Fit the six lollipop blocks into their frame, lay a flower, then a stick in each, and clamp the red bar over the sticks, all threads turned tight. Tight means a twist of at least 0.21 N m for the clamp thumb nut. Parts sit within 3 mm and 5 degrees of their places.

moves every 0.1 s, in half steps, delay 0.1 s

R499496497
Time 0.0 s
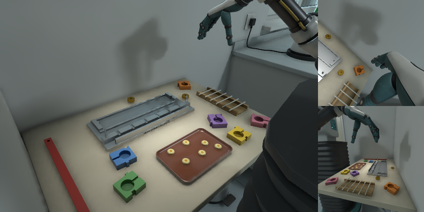C532 R550546435500600500426500567096t515488623i521606624m504606625r487607622l472604602e623542382

hold
Ri501500500r500489501l500498501
Ri502500500m501500500r500458494l502476507
Ri502500500m502500500r502437467l506446496
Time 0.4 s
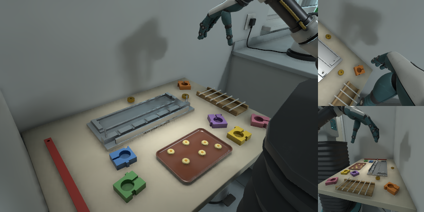C532 R550545434500600500426500567096t515488623i522605624m504606625r487589622l472597606e623542382

Rm502500500r503450448l507439468
Rl505462455
Rl501489465
Rl500500486
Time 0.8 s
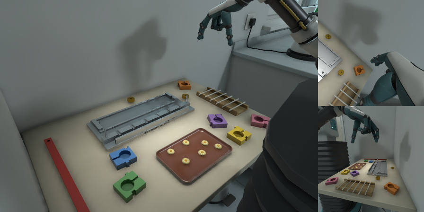C532 R550545434500600500426500567096t515488623i523606624m506606625r490540571l479538566e623542382

R497498498t500501500i500499500m500499500r500501495l500501494
R497504483499486502500t500512501i500485501m500488500
R494512459499466504500
R495520433497446508500t500513501i501489500m500488500
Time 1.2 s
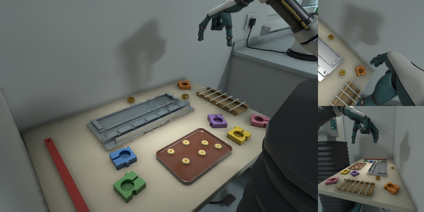C532 R550547431499600500419500559082t515497624i523593626m506597625r490540567l478539560e629540382

R492526415494430508500t500505500m500495500
R490530404492420509500i500499500m500499500
R487532402492418509500t500506500i500497500m500498500r500500499l500501499
R486534403490418508500t500501500i499500500
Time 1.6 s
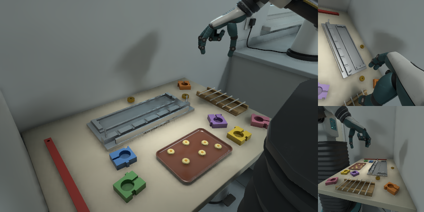C532 R549553413496600494401496510072t515504624i524589625m506592625r490540566l478539560e643531383

R485534405488418507500i500501500
R485528415488426504500l501500500
R487522431491438503500r500500501
R490514454493460503500
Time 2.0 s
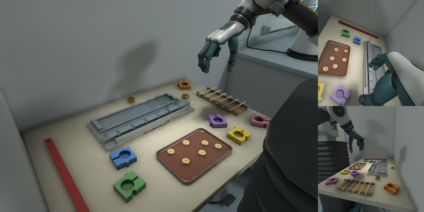C532 R546560396498599485409492460071t515504624i524590625m506590625r490540566l479539559e633541379

R496504478497482501500
hold
hold
hold
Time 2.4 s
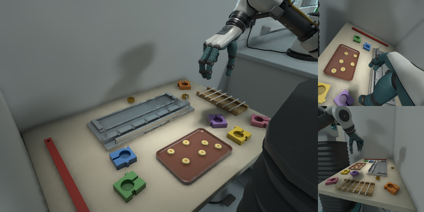C532 R546561393499599483412491453071t515504624i524590625m506590625r490540566l479539559e630543377

hold
R497498498
R495496497
hold
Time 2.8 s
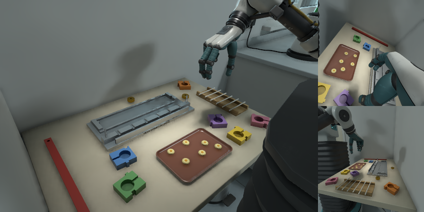C532 R546561393499599483412491453071t515504624i524590625m506590625r490540566l479539559e630544377

hold
hold
R512468515498498499500
R522434535497498498500
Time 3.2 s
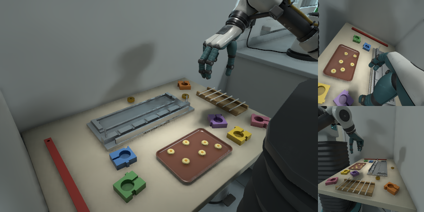C532 R546559394499599483412491453071t515504624i524590625m506590625r490540566l479539559e630542379

R533402554494498498500
R539388563492496497500
R542380567492496497500
R541382564492496497500
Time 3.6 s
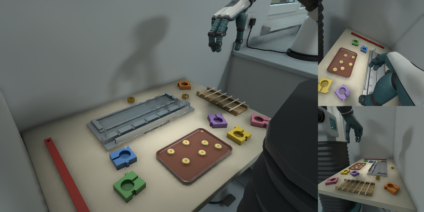C532 R554537407501598479413491451071t515504624i524590625m506590625r490540566l479539559e636522393

R534400552494496498500
R526422540497498498500
R514456522497498498500
hold
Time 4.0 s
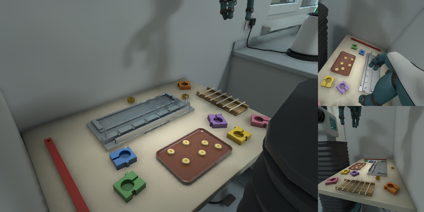C532 R560521416503597475414490450071t515504624i524590625m506590625r490540566l479539559e633514398

hold
hold
hold
R482520488504504501500
R463546480507506500500
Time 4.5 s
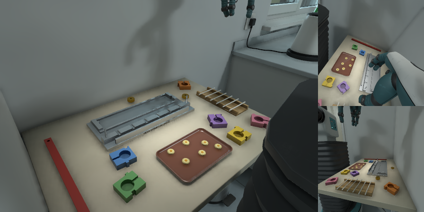C532 R560521416503597475414490450071t515504624i524590625m506590625r490540566l479539559e632515398

R444574469509508501500
R433588464512508501500
R428596460512510501500
R425594461512510501500
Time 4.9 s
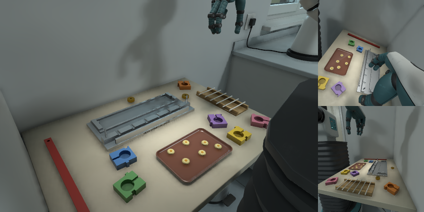C532 R548538410502598481411493454071t515504624i524590625m506590625r490540566l479539559e623532391

R427594462512510501500
R428594460513510502500
R429596462514510500500
R429594462514510500500
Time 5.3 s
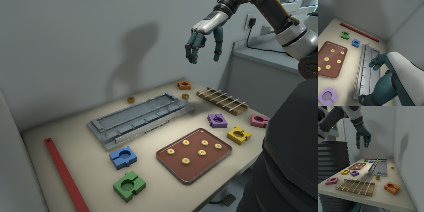C532 R533558403500599489408495461071t515504624i524590625m506590625r490540566l479539559e604552373

R427596462513510499500
R428594463513510499500
R441580469511508498500
R456560475510506500500
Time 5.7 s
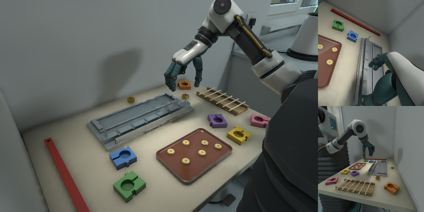C532 R519578396500600496406499467071t515504624i524590625m506590625r490540566l479539559e586560351

R477532487507504500500
R492510494
hold
hold
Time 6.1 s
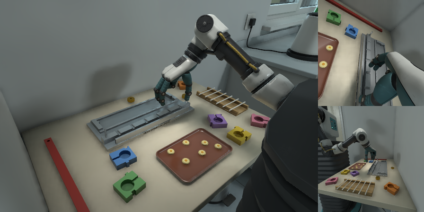C532 R514584394500600500405500469071t515504624i524590625m506590625r490540566l479539559e583560346

hold
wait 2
R501496498
hold
hold
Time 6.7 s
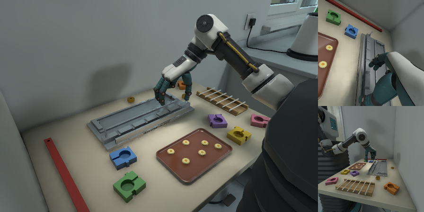C532 R515584394500600500405500469071t515504624i524590625m506590625r490540566l479539559e583560346

hold
B499501504
B495503514
B490507529
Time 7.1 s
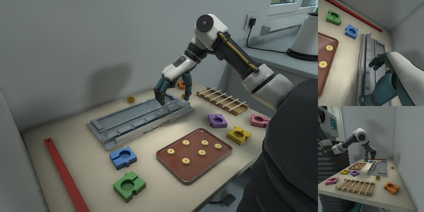C532 R513584392500600500405500468071t515504624i524590625m506590625r490540566l479539559e583560345

B485510544
B480513557
B477515567
B475516573
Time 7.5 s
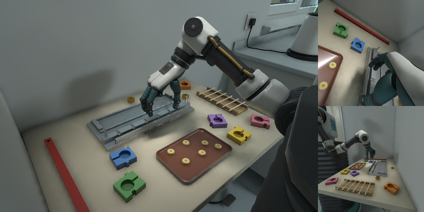C532 R501584372500600500411500454071t515504624i524590625m506590625r490540566l479539559e577560336

B474516576
B474516574
B476515569
B480513559
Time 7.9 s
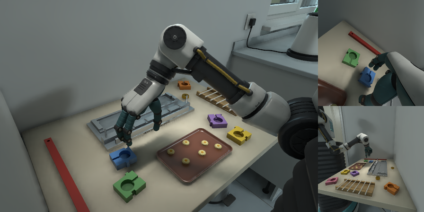C532 R489584343500600500423500436071t515504624i524590625m506590625r490540566l479539559e571560324

B484511548
B489508533
B494504517
hold
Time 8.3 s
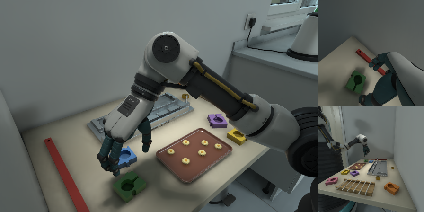C532 R486584327500600501430500428071t515504624i524590625m506590625r490540566l479539559e569560317

hold
hold
hold
hold
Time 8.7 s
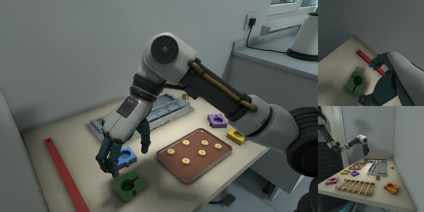C532 R486584328500600500430500428071t515504624i524590625m506590625r490540566l479539559e569560317

hold
hold
hold
R499502498
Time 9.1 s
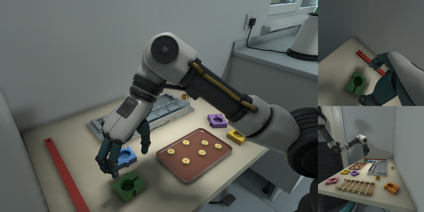C532 R486584328500600500430500428071t515504624i524590625m506590625r490540566l479539559e569560317

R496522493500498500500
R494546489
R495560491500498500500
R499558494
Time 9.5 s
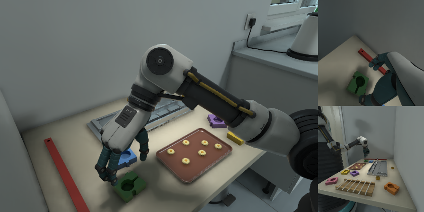C532 R485592326500600500431500428071t515504624i524590625m506590625r490540566l479539559e570561316

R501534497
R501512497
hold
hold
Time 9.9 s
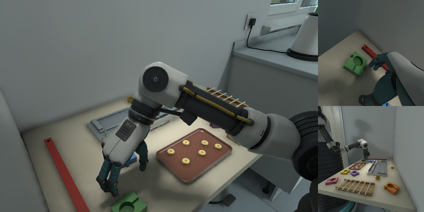C532 R485597326500600500431500427071t515504624i524590625m506590625r490540566l479539559e571561315

hold
hold
R509468504500504500500
R519440510500512500500
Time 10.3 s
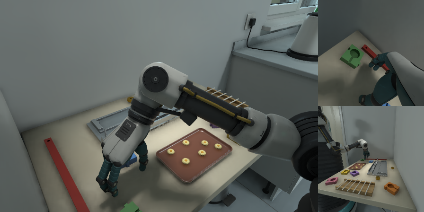C532 R485595327500600500431500428071t515504624i524590625m506590625r490540566l479539559e571561316

R532430517500522500500
R540442520500526500500
R530464514500518500500
hold
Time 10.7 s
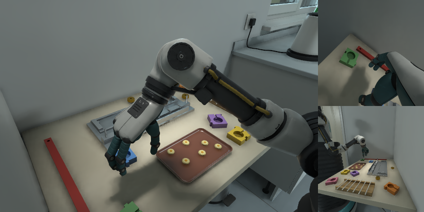C532 R492584330500600500421500439071t515504624i524590625m506590625r490540566l479539559e577563318

hold
hold
hold
hold
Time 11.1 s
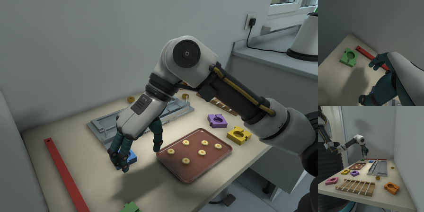C532 R492584330500600500420500439071t515504624i524590625m506590625r490540566l479539559e577563318

R500498500
hold
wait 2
B499501505
B496502519
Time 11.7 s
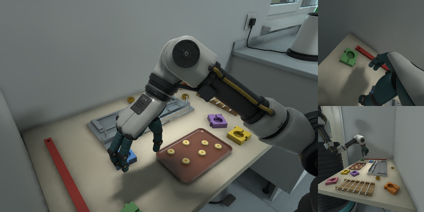C532 R492584331500600500421500439071t515504624i524590625m506590625r490540566l479539559e577563318

B492504537
B490506549
B490506550
B492505538
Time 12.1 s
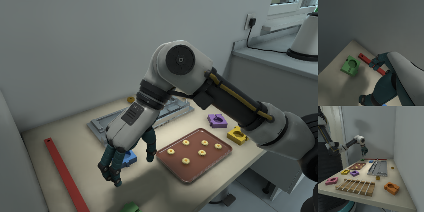C532 R488584317500600500428500431071t515504624i524590625m506590625r490540566l479539559e573563313

B496502518
hold
R499500503
hold
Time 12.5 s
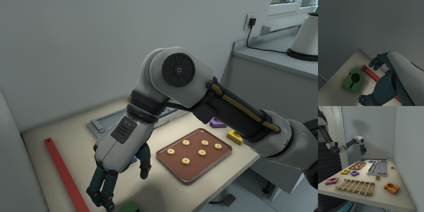C532 R487584311500600500431500428071t515504624i524590625m506590625r490540566l479539559e573563313

hold
hold
hold
hold
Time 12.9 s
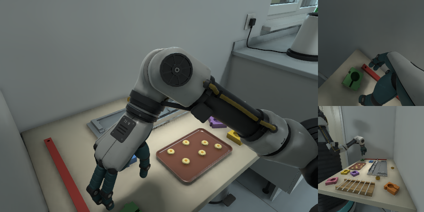C532 R487584311500600500431500428071t515504624i524590625m506590625r490540566l479539559e573563312

hold
hold
R498498518500508500500
R496496537500516500500
